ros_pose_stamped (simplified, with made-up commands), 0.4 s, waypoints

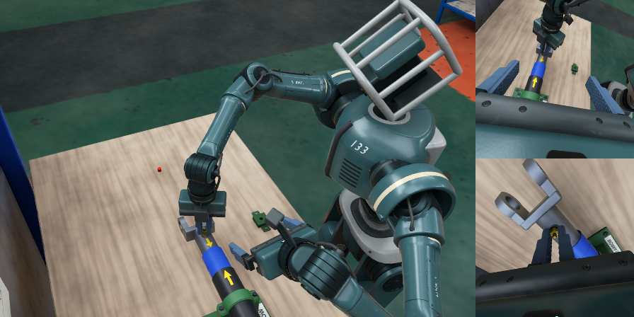R 504 72 149, 0 1 -100, -97 23 1, 12. L 414 281 358, 23 -82 -52, -95 -32 7, 110. Base. Camera 573 798 1021, -15 -74 -66, -98 19 2
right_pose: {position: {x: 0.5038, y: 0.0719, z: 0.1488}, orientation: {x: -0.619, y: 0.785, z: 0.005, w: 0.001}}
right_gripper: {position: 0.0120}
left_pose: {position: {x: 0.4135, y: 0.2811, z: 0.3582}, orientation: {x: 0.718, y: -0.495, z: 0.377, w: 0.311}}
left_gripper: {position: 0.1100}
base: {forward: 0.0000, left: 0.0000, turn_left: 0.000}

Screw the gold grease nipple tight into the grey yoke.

right_pose: {position: {x: 0.5041, y: 0.0708, z: 0.1498}, orientation: {x: -0.652, y: 0.758, z: 0.007, w: 0.001}}
right_gripper: {position: 0.0220}
left_pose: {position: {x: 0.4134, y: 0.2807, z: 0.3583}, orientation: {x: 0.718, y: -0.495, z: 0.377, w: 0.311}}
base: {forward: 0.0000, left: 0.0001, turn_left: 0.000}
